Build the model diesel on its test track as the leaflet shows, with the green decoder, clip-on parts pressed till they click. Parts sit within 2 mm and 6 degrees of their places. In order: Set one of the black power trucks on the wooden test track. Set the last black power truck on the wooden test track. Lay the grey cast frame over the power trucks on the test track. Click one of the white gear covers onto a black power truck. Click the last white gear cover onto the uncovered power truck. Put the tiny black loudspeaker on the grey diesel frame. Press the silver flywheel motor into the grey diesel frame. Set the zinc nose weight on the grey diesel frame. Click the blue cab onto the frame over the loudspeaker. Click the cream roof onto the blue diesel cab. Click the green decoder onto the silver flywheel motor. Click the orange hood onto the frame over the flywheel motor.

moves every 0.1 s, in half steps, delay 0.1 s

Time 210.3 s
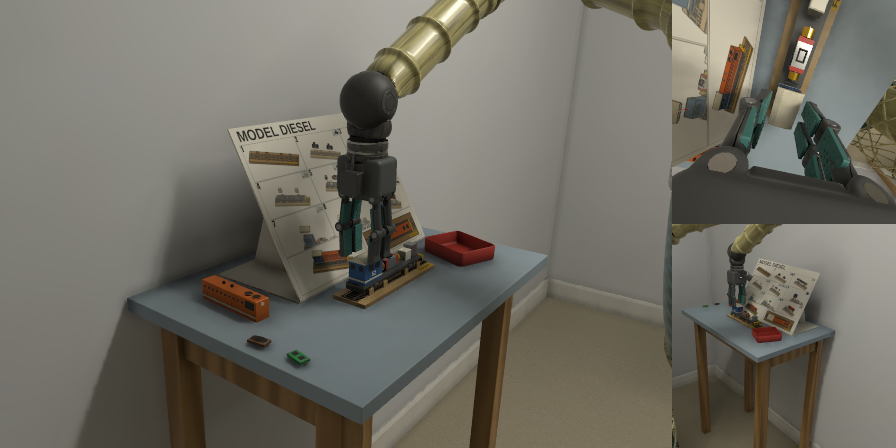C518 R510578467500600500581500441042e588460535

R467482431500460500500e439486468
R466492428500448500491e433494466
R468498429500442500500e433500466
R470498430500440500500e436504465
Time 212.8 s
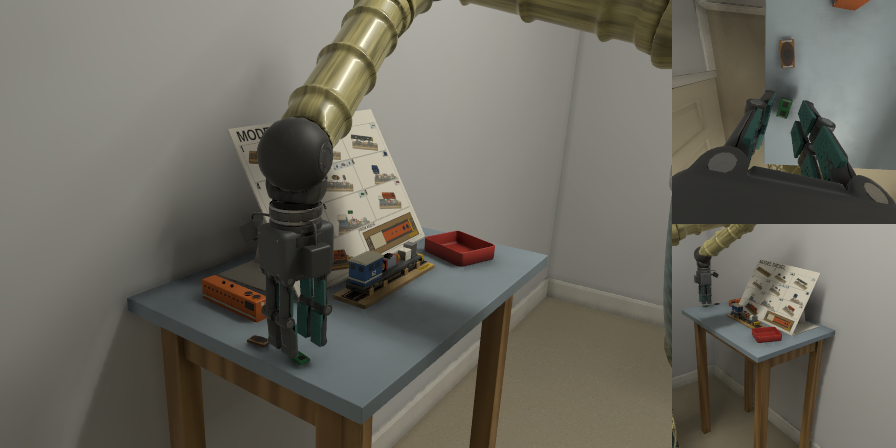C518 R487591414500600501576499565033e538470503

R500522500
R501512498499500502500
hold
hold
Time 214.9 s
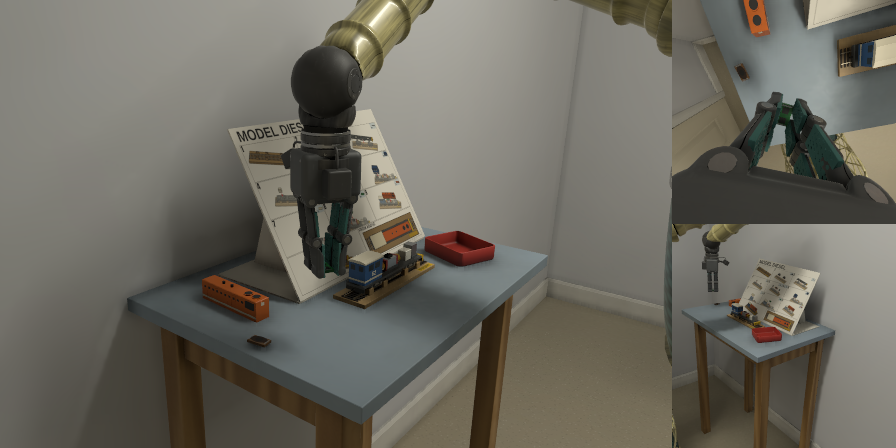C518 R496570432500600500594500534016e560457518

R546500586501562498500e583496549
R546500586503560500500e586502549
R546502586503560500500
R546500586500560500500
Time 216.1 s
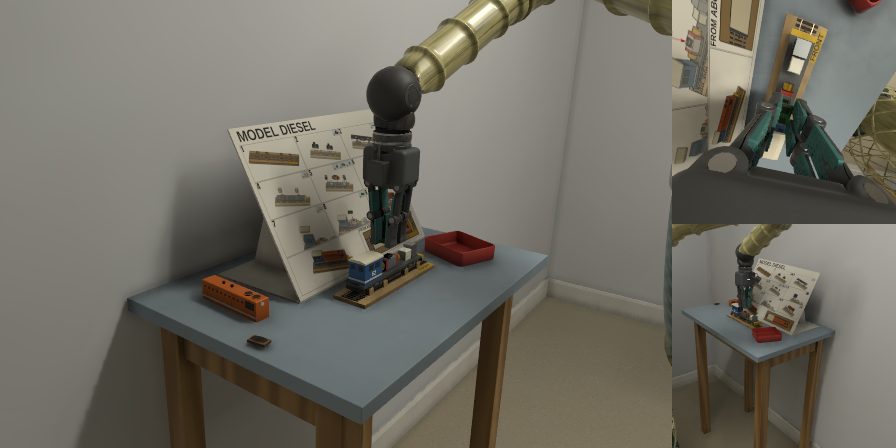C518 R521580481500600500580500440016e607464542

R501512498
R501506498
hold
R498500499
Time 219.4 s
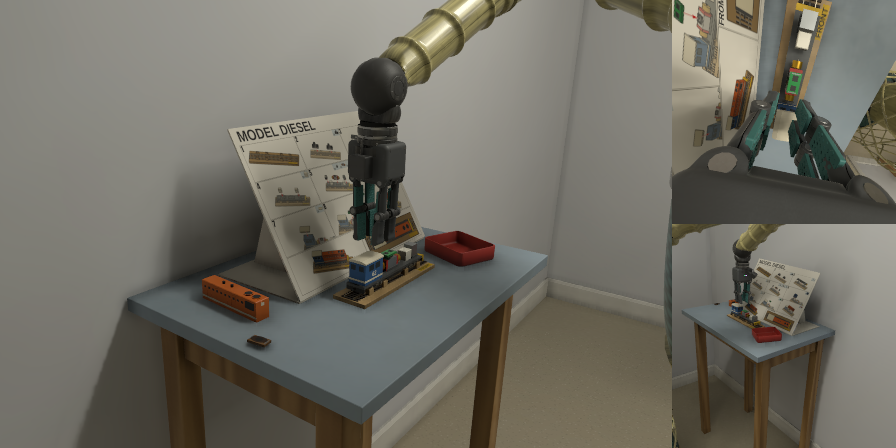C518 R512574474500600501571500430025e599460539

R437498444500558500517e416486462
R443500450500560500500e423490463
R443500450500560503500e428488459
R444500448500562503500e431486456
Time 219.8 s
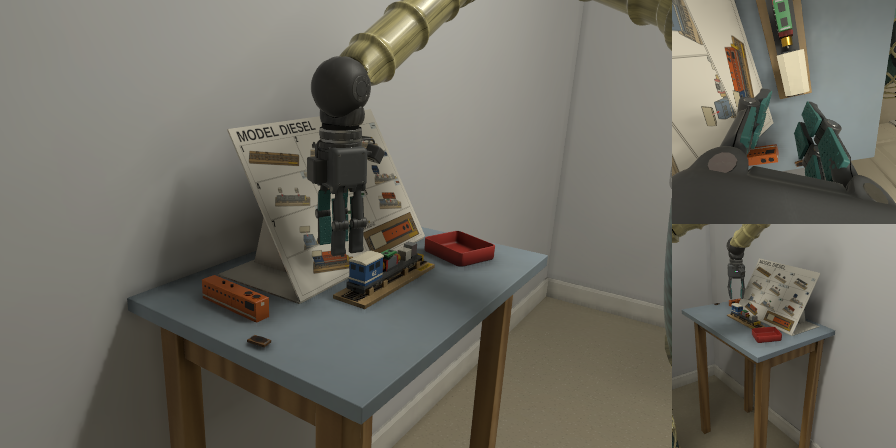C518 R499574461501600501535500406042e579456530

R442500450499562502500e433490456
R440500453499560502500e435492454
R438500456502560501500e436492452
R435500464502562501500e440494453
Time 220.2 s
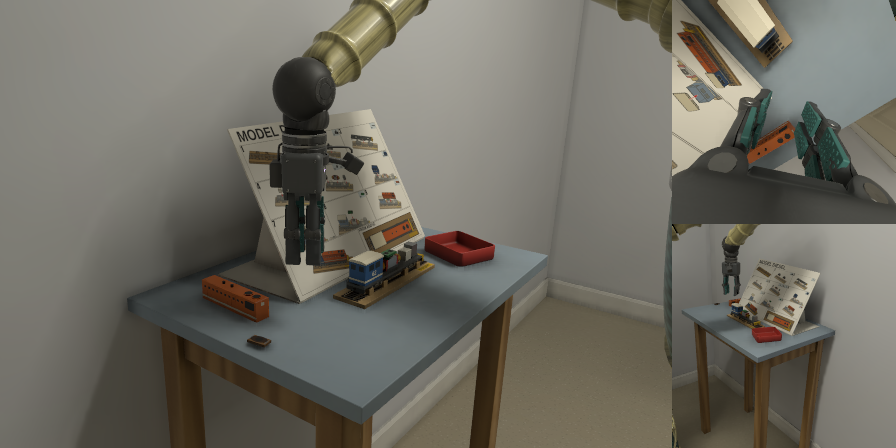C518 R485574451500600500488500401042e564454520

R428500476499560502500e448500459
R422500502499556502500e458508469
R419502525502552501500e465514477
R428514536502536501500
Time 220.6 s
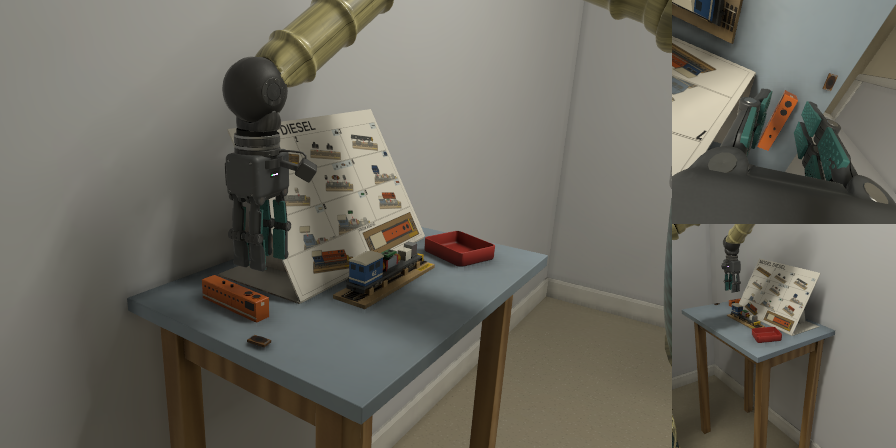C518 R469575448500600501446501416042e552454510

R445528537499518502500
R471538523
R491540508
R502532501e492520501
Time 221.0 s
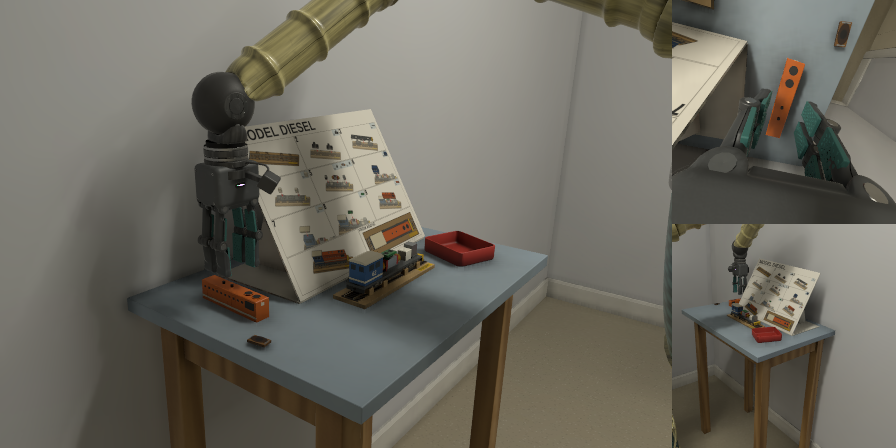C518 R459581454500600500435500424042e546459508

R501520498e496514502
R501512498e497508500
hold
hold
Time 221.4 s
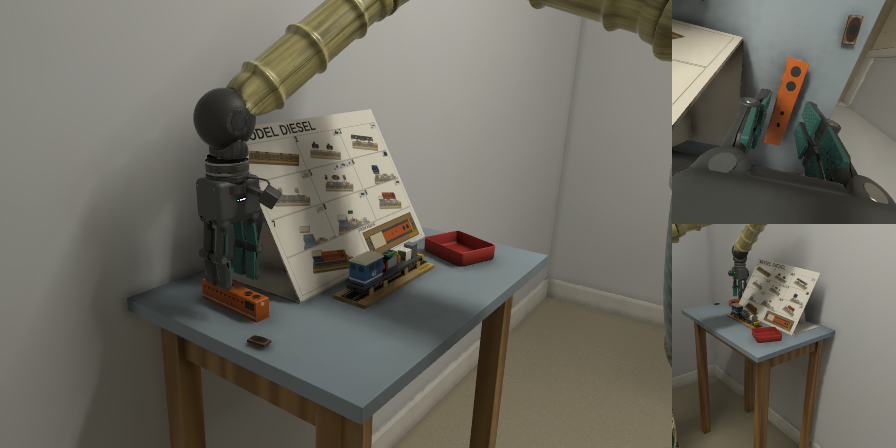C518 R459585454500600500436500423042e545462508

hold
R500512500
R500524503
R500530503
R500528500
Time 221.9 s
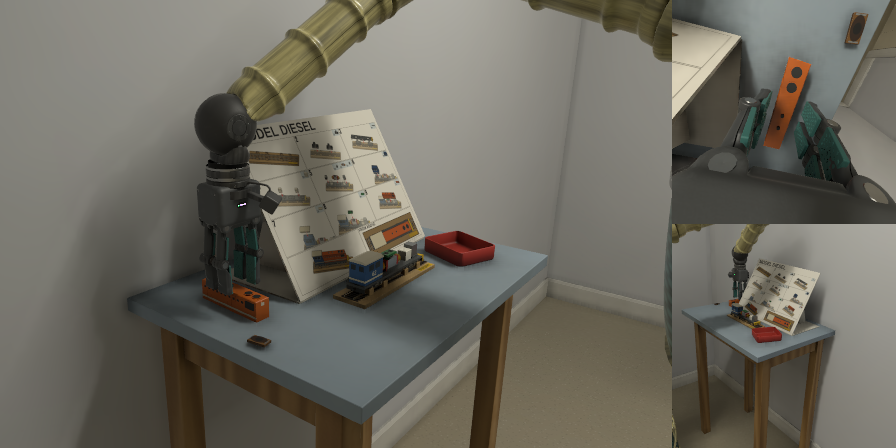C518 R459589454500600500436500423042e544464507

R501522498
R500516500e498514503
R500508500
hold
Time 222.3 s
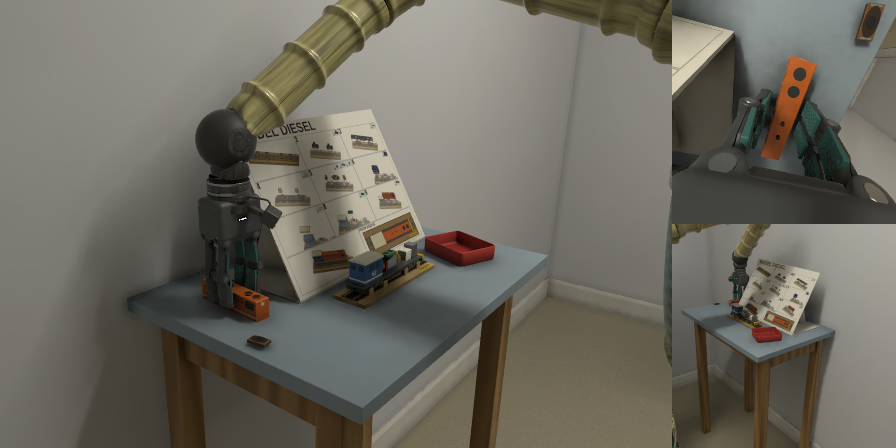C518 R459593454500600500436500423042e543467507

hold
R498500499502500501474
R500500500
hold
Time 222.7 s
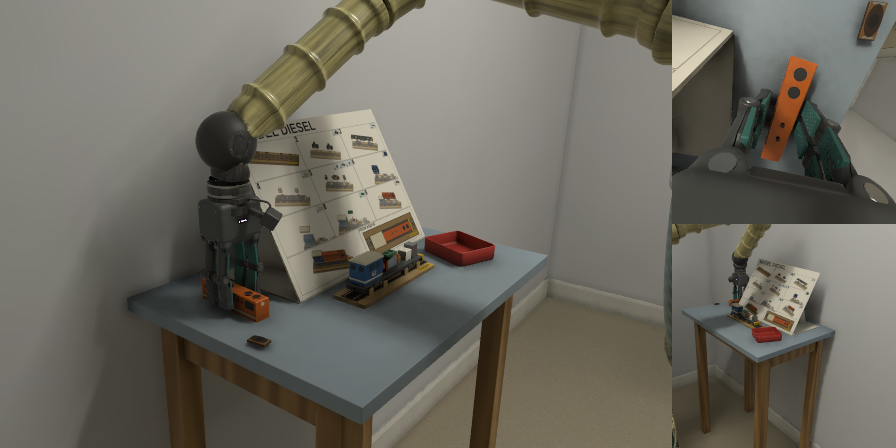C518 R459593454499600501436500423036e542467507

hold
hold
hold
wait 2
R501486498
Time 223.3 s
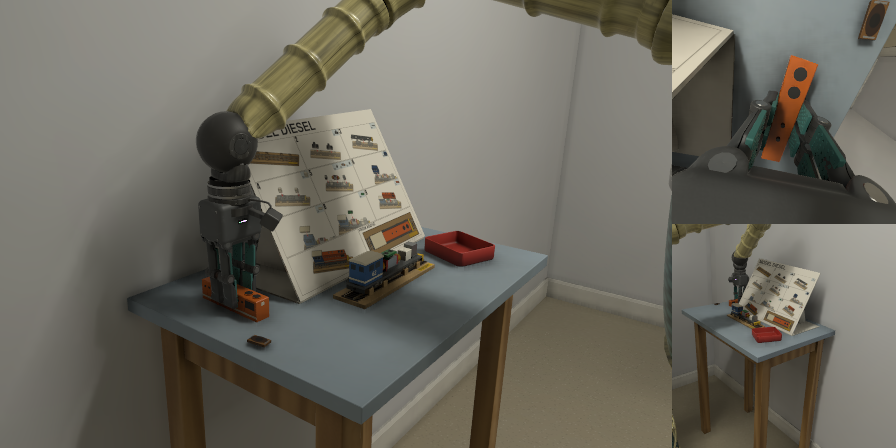C518 R459593454499600501436500423025e542467507

R501470498
R504450495e516474505
R513436490498496499500e522466507
R527426480498488499500e528454506
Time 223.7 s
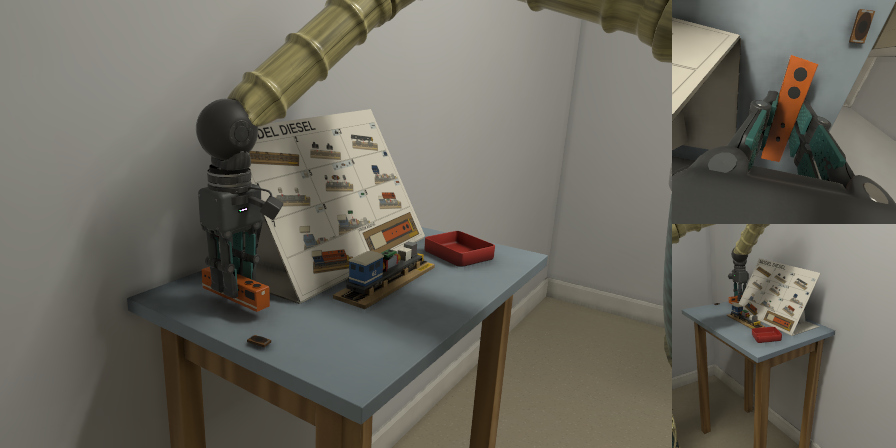C518 R459587454499600501436500423025e544463508

R544426468500478500500e533454509
R562448454500466500500e532464511
R575474449498454499500e529478514
R585492463498444499500e533488522
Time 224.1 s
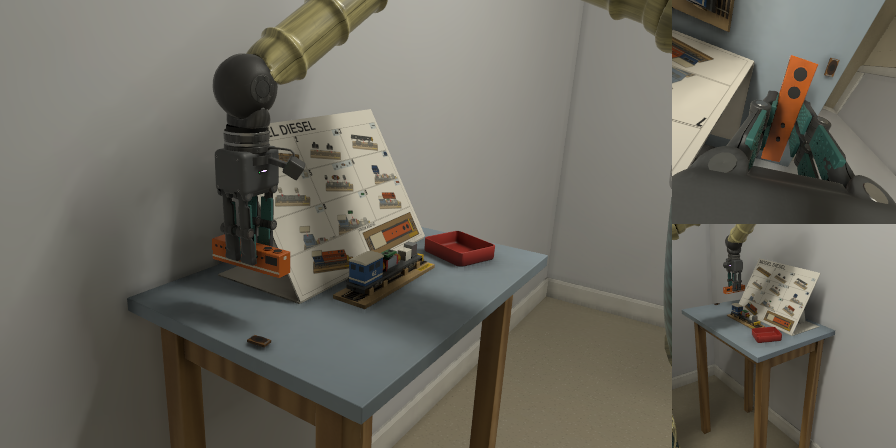C518 R469573447499600500449500414025e552453510

R588496486498440499500e545494533
R586498514498440499500e560502547
R580500540500440500500e573508556
R572500558500440500500e582514561
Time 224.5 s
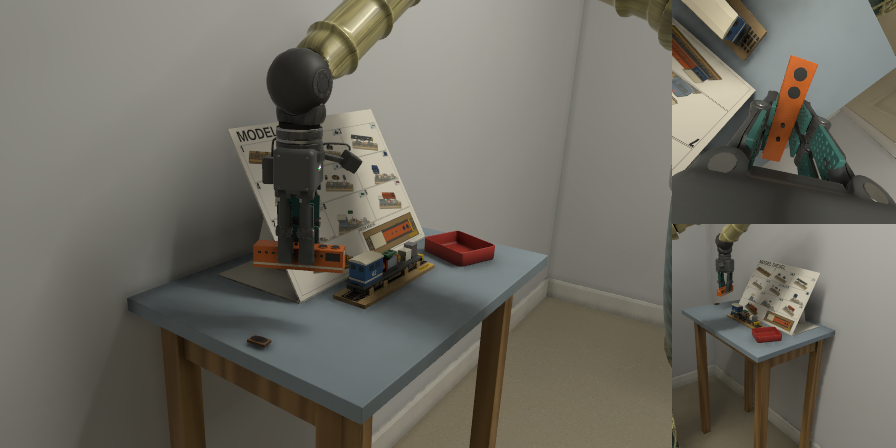C518 R490571445498600499497499400025e566452520

R566500566500440500500e588518560
R560500570500442500500e591518555
R559498571500442500500e593516549
R558498573500440500500e597520547
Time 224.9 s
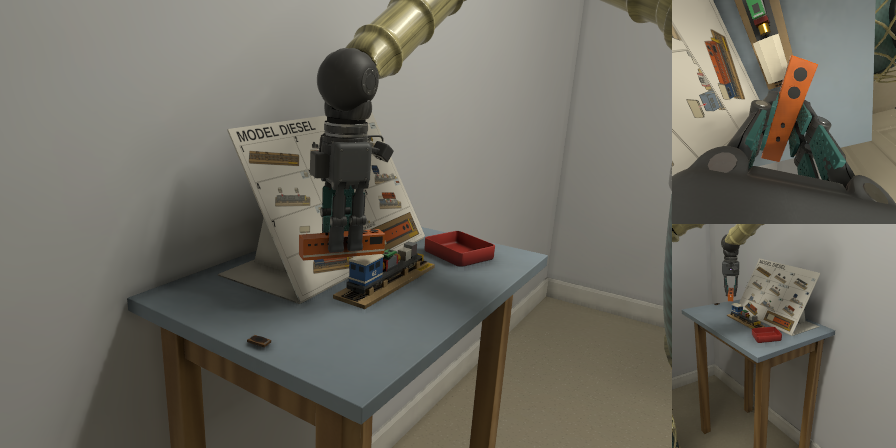C518 R502571458498600498536499407025e581455530

R559500571500442500500e599524544
R561500572502452501500e601526538
R558500570502462501500e601526532
R549504559501474498500e584526525
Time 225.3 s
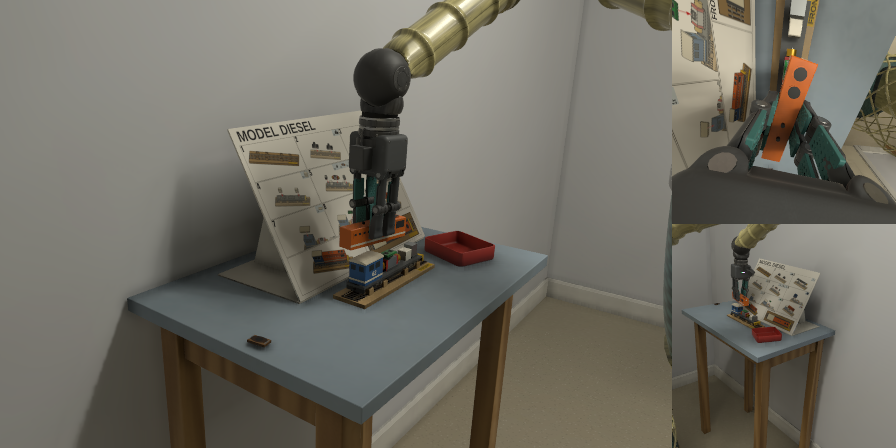C518 R517571477497600497574500432025e610462542

R537506547501486498500
R525512531
R512514517
R505514506
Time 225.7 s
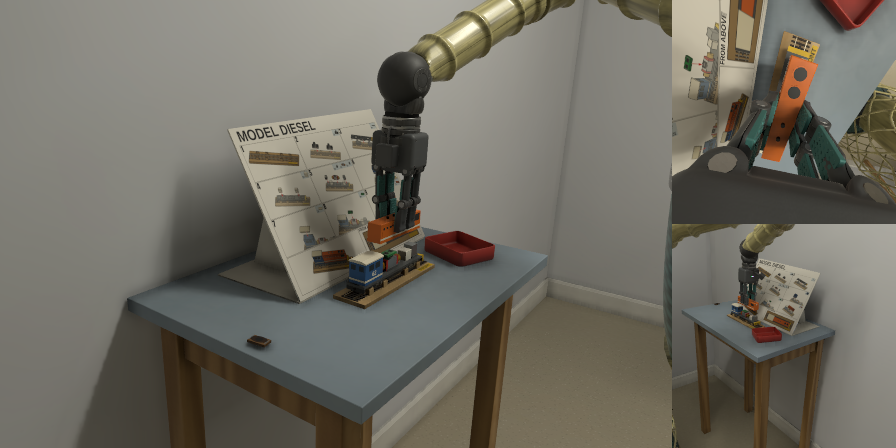C518 R525573486498600497580500440025e620466545

R502512501
hold
hold
hold
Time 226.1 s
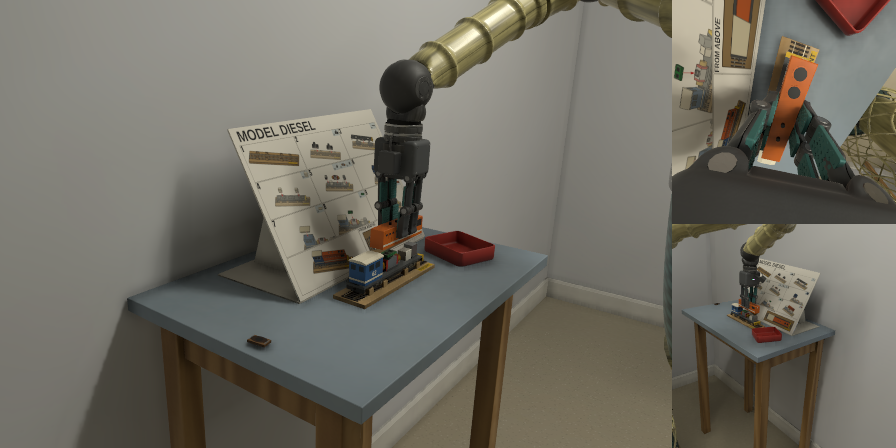C518 R525575487498600498580500440025e619466545

R498506499
R500514500
R500520500
R500522497
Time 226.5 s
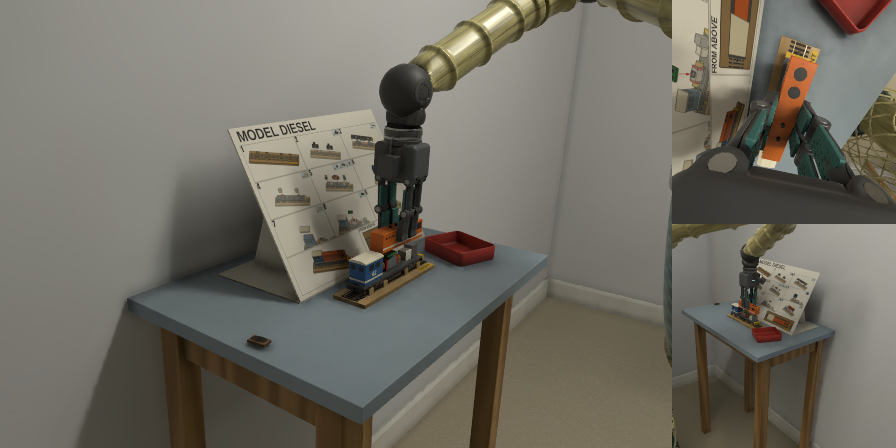C518 R525578487498600498580500440025e618467545

R498522496
R500522497
R501522498e495514504
R498520499
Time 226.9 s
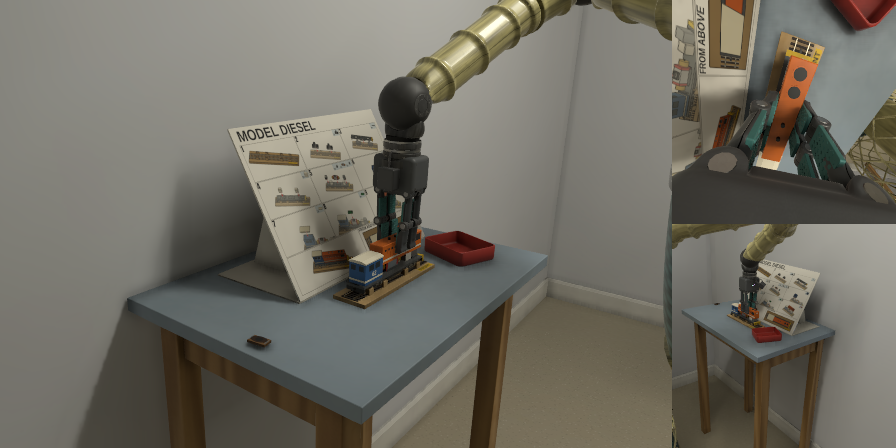C518 R525583486498600498580500440025e616468545

R498516499
R498512499
R500506497503500500500
R501504498504500498500
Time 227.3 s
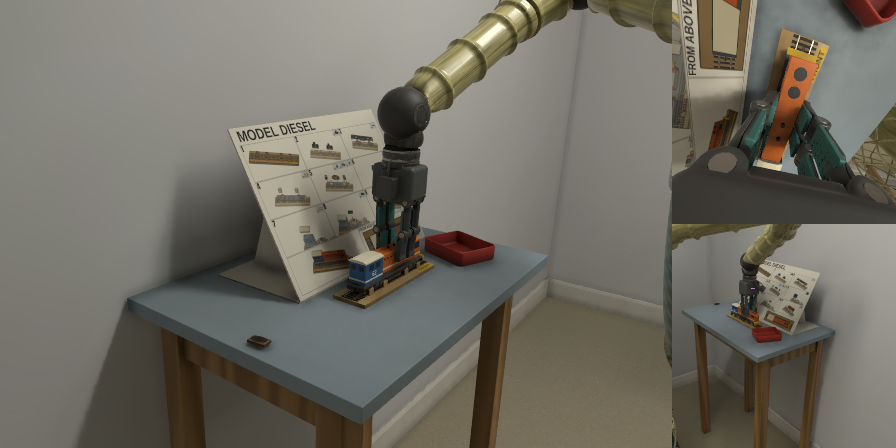C518 R525586486498600498580500440025e614470545

hold
hold
R500510500
R500516500
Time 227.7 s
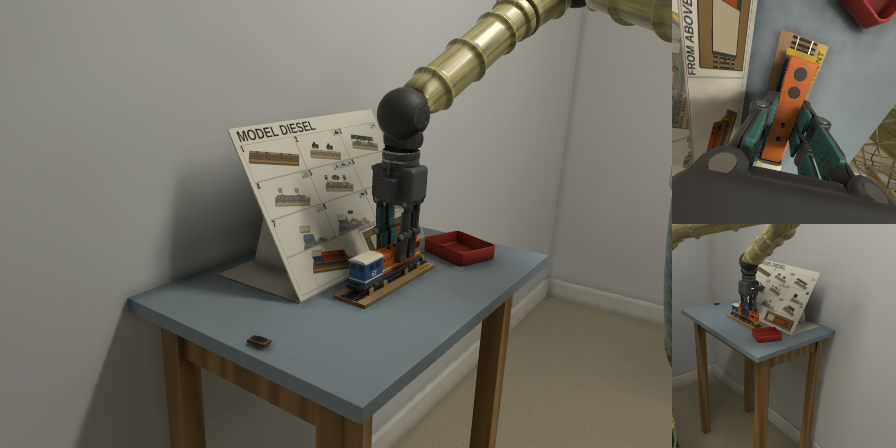C518 R525586486499600500580501440025e613469545

R500522500
R500526500
hold
hold
R500514500
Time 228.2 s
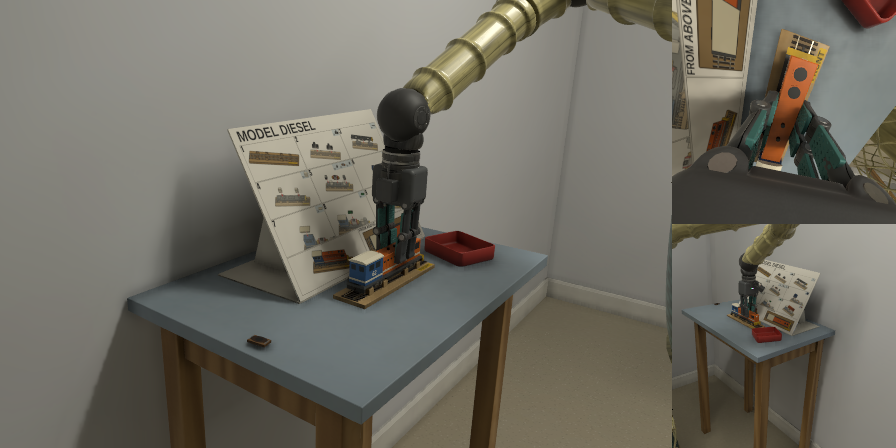C518 R525587486499600500580501440025e612469544

R501506498
R501504498
R501502498
hold
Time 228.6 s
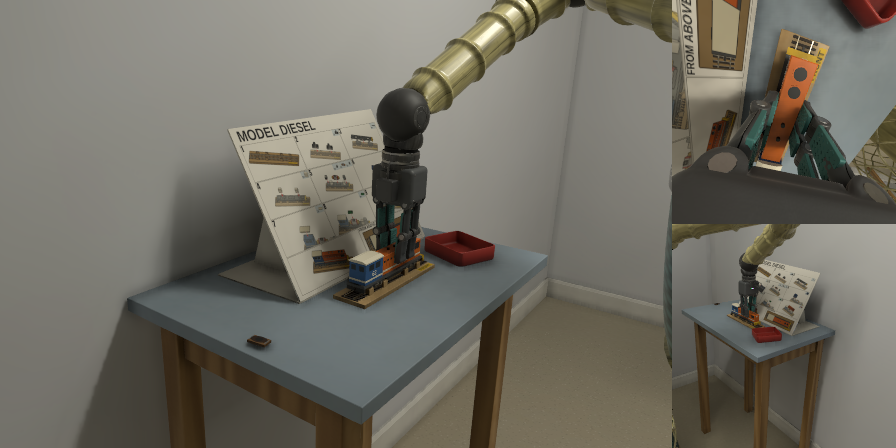C518 R525587486499600500580501440025e612469544

hold
R500502500500500500513
R500498500
R500486500e509502502
R500470497500500500540e516496502
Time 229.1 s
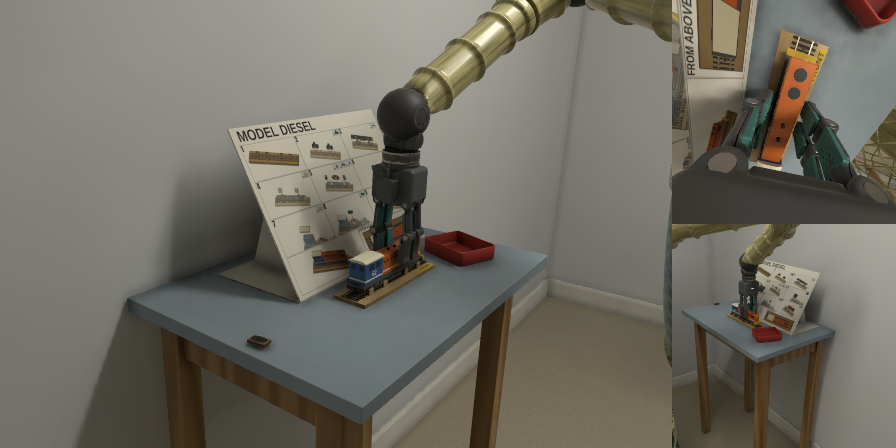C518 R525585487499600500580501440038e613469545

R500452497500500500540e518486499
R504438501500500500540e531480498
R519430511500500500538e554484500
R541430523e582496504
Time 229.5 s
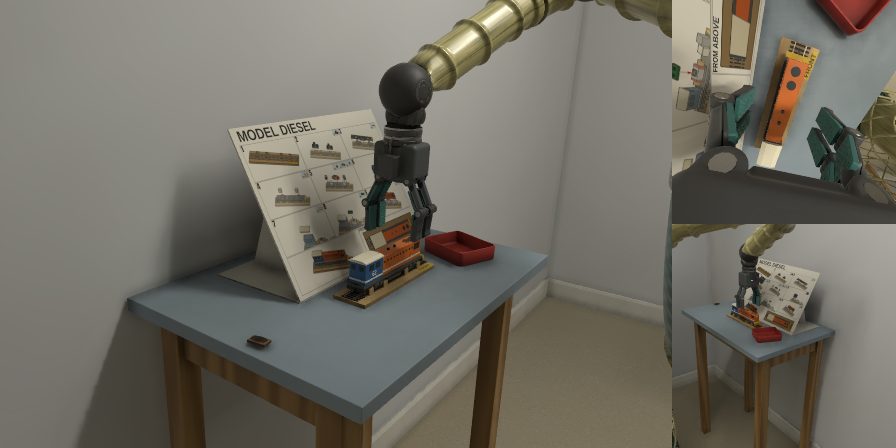C518 R526575487498600500580501440085e618466544

R559444534e604518507
R572462541
R577474544
R575480543
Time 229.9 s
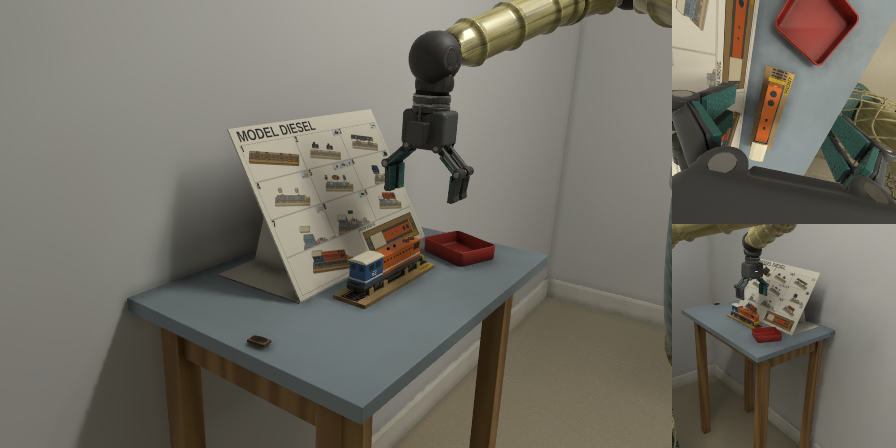C518 R539563495498600500580501440112e640469546

R563484536500500497500
R550486530
R536490522
R526494515
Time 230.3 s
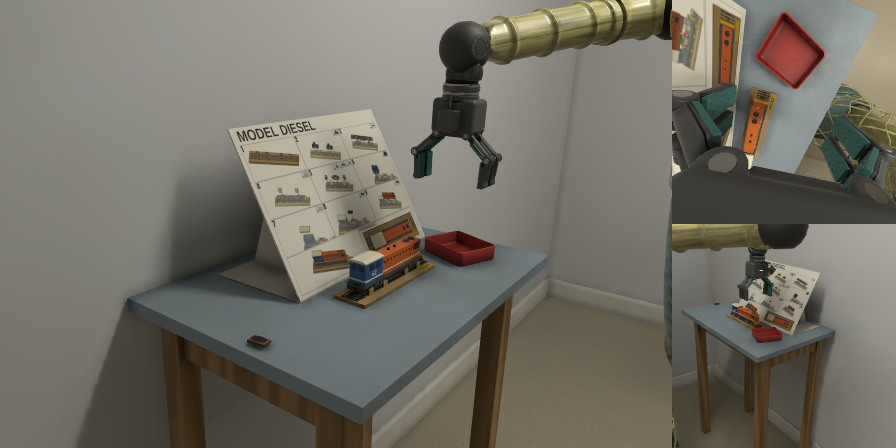C518 R552560503498600499580501440112e663483545

R514498508
hold
hold
hold
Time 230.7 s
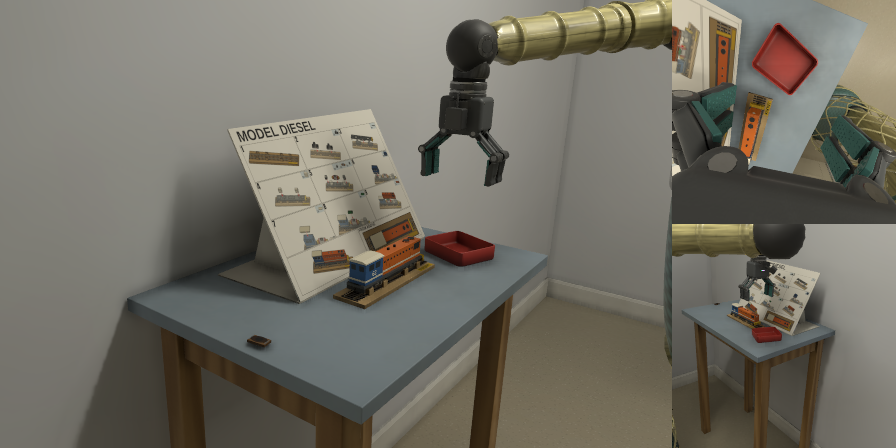C518 R555559505499600499580500440112e668488545

hold
hold
hold
hold
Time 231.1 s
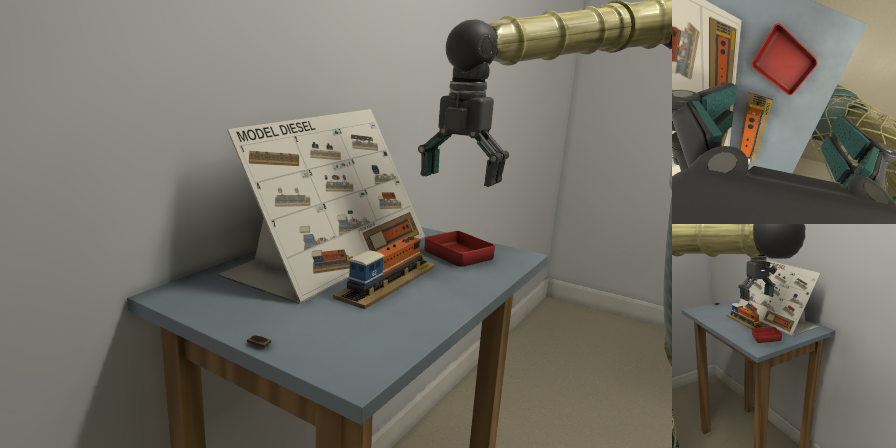C518 R555559505499600499580500440112e668488545

hold
hold
hold
hold
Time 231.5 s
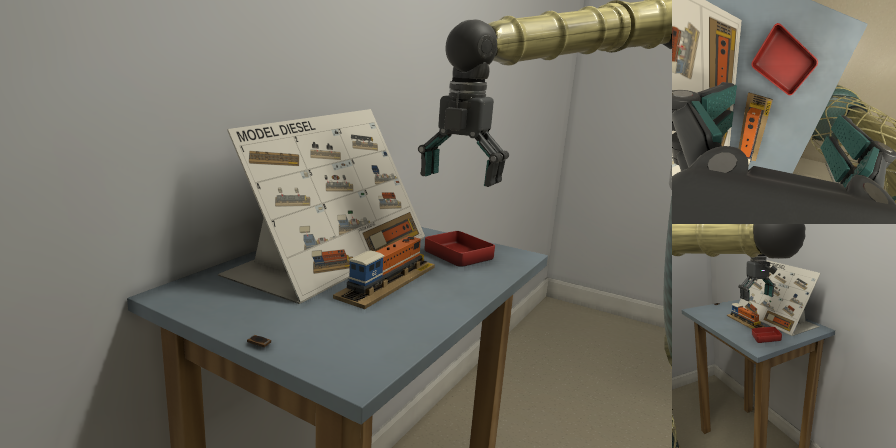C518 R555559505499600499580500440112e668488545

done
